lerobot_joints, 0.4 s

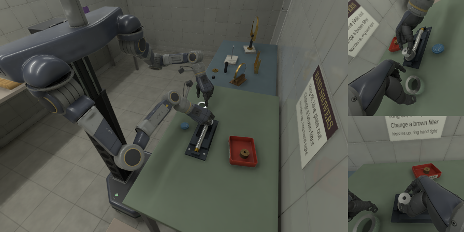R joints -1 44 -76 88 -1 -69 115, 478 171 77, 18 61 -77, 96 -28 0, 18, tips 15 24 124, 14 69 125, 6 45 63, -10 43 56, -22 42 51. L joints 90 48 -83 106 71 -75 -36, 416 289 74, 0 0 -100, -73 69 0, 51, tips 15 -2 124, 15 -92 126, 7 -44 74, -10 -41 66, -22 -39 59. Torso joints 622. Base. Camera 602 -474 702, -32 65 -69, 92 38 -6
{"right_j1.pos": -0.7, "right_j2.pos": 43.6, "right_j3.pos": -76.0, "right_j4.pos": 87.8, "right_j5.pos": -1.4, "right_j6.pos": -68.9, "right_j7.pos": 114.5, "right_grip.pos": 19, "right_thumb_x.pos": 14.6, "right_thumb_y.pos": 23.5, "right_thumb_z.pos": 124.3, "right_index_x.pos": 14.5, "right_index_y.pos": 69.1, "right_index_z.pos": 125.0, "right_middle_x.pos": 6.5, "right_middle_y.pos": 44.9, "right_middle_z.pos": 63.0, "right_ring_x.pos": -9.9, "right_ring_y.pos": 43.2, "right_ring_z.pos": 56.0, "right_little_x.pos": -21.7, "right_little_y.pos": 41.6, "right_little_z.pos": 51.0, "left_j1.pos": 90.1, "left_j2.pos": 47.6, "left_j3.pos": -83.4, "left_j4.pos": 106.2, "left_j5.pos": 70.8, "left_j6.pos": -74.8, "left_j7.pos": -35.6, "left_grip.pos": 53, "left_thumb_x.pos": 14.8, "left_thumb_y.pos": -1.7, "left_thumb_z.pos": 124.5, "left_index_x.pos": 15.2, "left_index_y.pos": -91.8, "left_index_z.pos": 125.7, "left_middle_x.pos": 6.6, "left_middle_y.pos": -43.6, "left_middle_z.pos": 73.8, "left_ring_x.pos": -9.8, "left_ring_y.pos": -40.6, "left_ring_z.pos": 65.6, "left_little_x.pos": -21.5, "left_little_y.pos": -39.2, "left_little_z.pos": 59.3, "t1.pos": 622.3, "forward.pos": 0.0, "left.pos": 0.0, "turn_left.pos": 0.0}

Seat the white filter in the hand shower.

{"right_j1.pos": -0.2, "right_j2.pos": 43.4, "right_j3.pos": -76.1, "right_j4.pos": 88.1, "right_j5.pos": -1.5, "right_j6.pos": -68.8, "right_j7.pos": 114.4, "right_grip.pos": 3, "right_thumb_x.pos": 16.3, "right_thumb_y.pos": 48.5, "right_thumb_z.pos": 117.3, "right_index_x.pos": 18.6, "right_index_y.pos": 45.7, "right_index_z.pos": 117.4, "right_middle_x.pos": 6.5, "right_middle_y.pos": 45.0, "right_middle_z.pos": 63.0, "right_ring_x.pos": -10.0, "right_ring_y.pos": 43.5, "right_ring_z.pos": 55.8, "right_little_x.pos": -21.0, "right_little_y.pos": 40.7, "right_little_z.pos": 51.7, "left_j1.pos": 90.1, "left_j2.pos": 47.7, "left_j3.pos": -83.4, "left_j4.pos": 106.2, "left_j5.pos": 70.7, "left_j6.pos": -74.8, "left_j7.pos": -35.5, "left_grip.pos": 53, "left_thumb_x.pos": 14.8, "left_thumb_y.pos": -1.4, "left_thumb_z.pos": 124.4, "left_index_x.pos": 15.3, "left_index_y.pos": -92.0, "left_index_z.pos": 125.7, "left_middle_x.pos": 6.6, "left_middle_y.pos": -43.6, "left_middle_z.pos": 73.9, "left_ring_x.pos": -9.8, "left_ring_y.pos": -40.7, "left_ring_z.pos": 65.1, "left_little_x.pos": -20.9, "left_little_y.pos": -39.0, "left_little_z.pos": 58.4, "t1.pos": 622.3, "forward.pos": 0.1, "left.pos": 0.0, "turn_left.pos": 0.0}
